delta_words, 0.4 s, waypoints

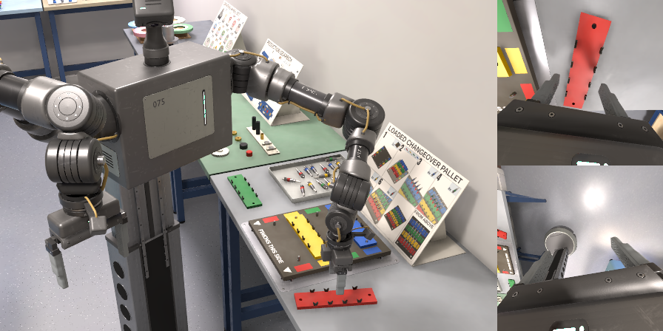R -280 645 801, 0 100 0, -72 0 -69, 110. L 224 1038 1212, 0 100 0, 9 0 -100, 74. Base. Camera 1107, -1 49 87, 100 1 0

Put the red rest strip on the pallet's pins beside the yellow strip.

R near 1 L right 1 down 55 near 2 tipaway 0 B500500500
